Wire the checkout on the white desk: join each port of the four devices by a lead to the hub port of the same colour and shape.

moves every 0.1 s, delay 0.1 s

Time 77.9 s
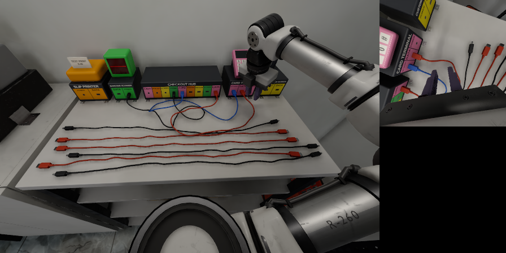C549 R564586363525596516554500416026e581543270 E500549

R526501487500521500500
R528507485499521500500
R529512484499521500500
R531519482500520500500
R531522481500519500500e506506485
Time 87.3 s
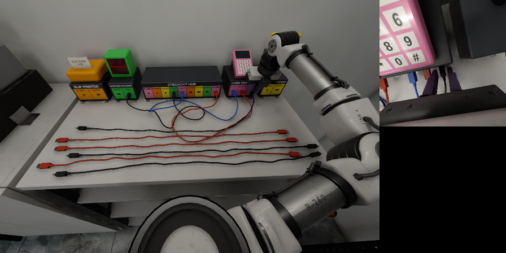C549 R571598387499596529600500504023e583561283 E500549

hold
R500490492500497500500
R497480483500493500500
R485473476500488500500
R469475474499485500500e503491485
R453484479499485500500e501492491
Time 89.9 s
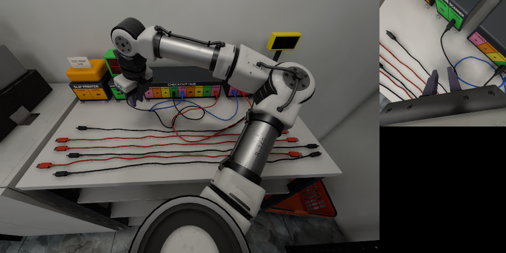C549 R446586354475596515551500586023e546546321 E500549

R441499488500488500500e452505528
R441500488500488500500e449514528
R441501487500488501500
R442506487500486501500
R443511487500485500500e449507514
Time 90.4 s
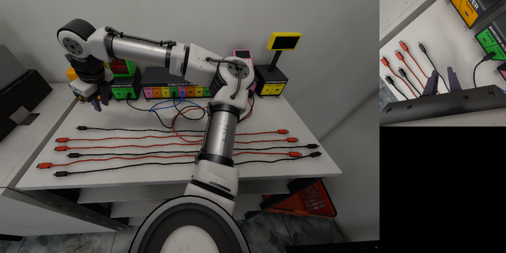C549 R416587348472596509531500595023e520549333 E500549

R446519488500484500500e452510511
R452523488500484500500e458513508
R464523490500486501500e469515506
R476518494501490501500
R488510497
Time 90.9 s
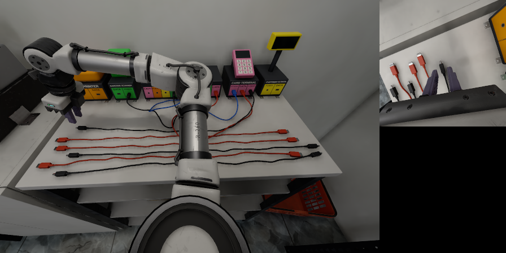C549 R395597343471596502507500600023e501555337 E500549

hold
hold
hold
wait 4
R506505500499498500500
R510511500499497500500
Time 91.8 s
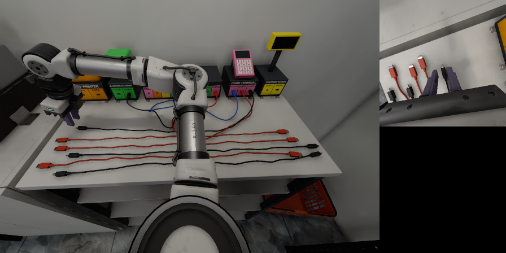C549 R394598342471596502506500600023e500556337 E500549

R510516500
R505516500500499500500
R502515499
R500513500
R500508500
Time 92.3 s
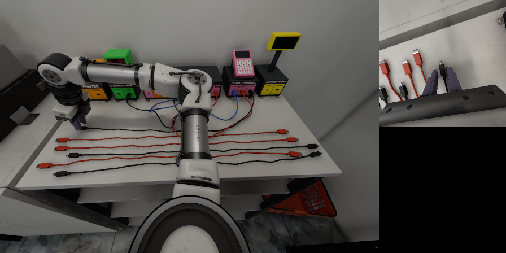C549 R397605342471596500503501600023e504561338 E500549

hold
hold
R500500500500500500477
hold
hold
hold
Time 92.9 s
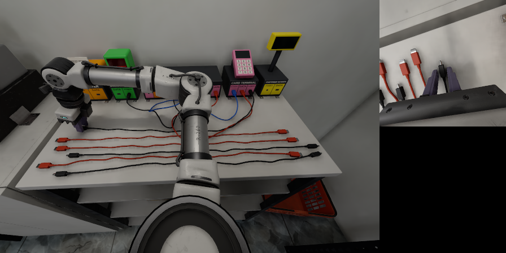C549 R397606342471596500503501600015e504561338 E500549

hold
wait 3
R503487500500502500500e503490498
R507475501500505500500e506482496
R514466503501510500500
R519468504500515500500
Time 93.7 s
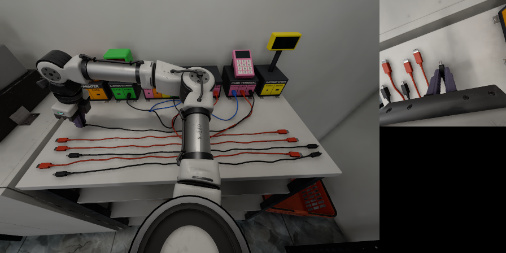C549 R399600343471596502507501600011e505558337 E500549

R523475506500518500500
R524485508500520500500
R525491509500521499500e520484492
R524493509500521499500e520483491
R525494510500521500500
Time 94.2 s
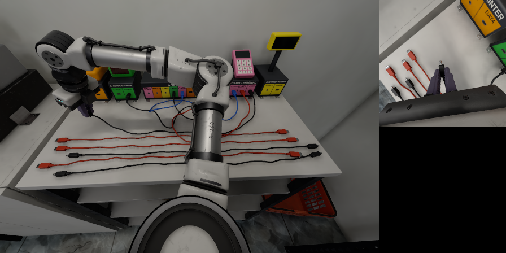C549 R412590347474596513543500590011e516548333 E500549

R526495511500520500500e518499496
R526495512499521500500e517508499
R526497513499521500500
R527499514500521500500
R528499515501521499500
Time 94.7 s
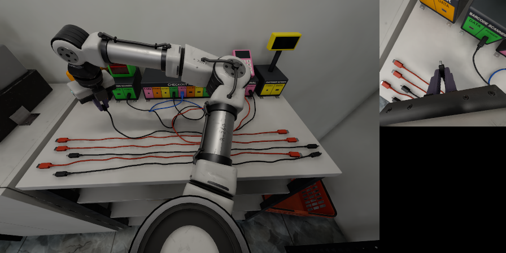C549 R425588353479596521572501569011e525548331 E500549

R528501516500521499500
R527503517500520500500e516492491
R528504519500520500500e516498493
R529504519500521500500e514510498
R530507521500521500500e513515500
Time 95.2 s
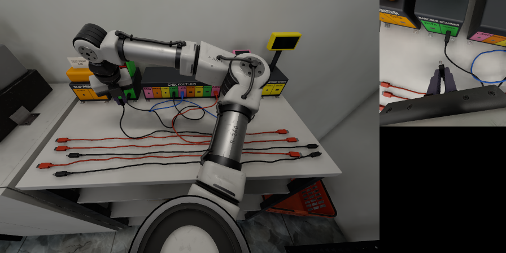C549 R439589361489596527592500539011e533547328 E500549

R530510524500520500500
R528513526500519499500
R526516528500518499500
R521517525500514500500
R516515520500510500500
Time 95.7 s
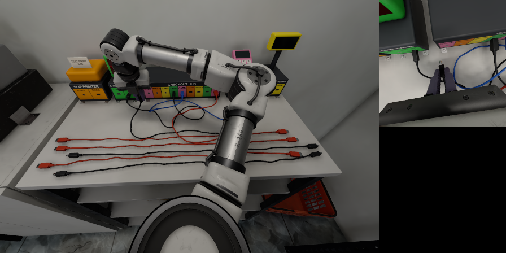C549 R453596374498596528600499509011e538552327 E500549

R508508511
hold
hold
R500500500
hold
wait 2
